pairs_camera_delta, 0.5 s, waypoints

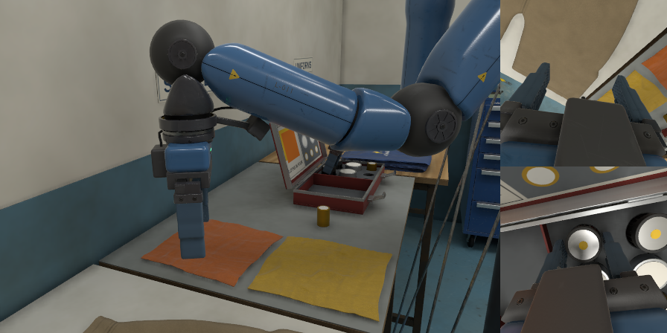R 281 2 1373, -28 87 41, 45 -26 85, 55. L -72 83 518, 3 96 28, -6 -28 96, 94. Base. Camera 457, -3 -96 -28

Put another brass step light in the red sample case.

R: position x=-1 y=-35 z=-11 rotation rx=+0.5 ry=+0.1 rz=-0.3 | L: position x=+0 y=+0 z=+0 | base forward=+0 left=+0 turn_left=+0.0
